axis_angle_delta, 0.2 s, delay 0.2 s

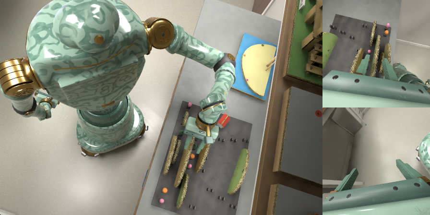R -215 -260 490, -81 25 -53, 53 71 -47, 110. L 482 218 1016, 39 -34 -86, -68 -73 -1, 38. Base. Camera 558 -64 1945, -27 24 -93, 42 90 11

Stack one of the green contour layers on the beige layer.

right position: 0.0 0.0 0.0
left position: -0.1 -0.2 -0.4; rotation: -0.22 0.92 0.33 0.5
base: 0.0 0.0 0.0
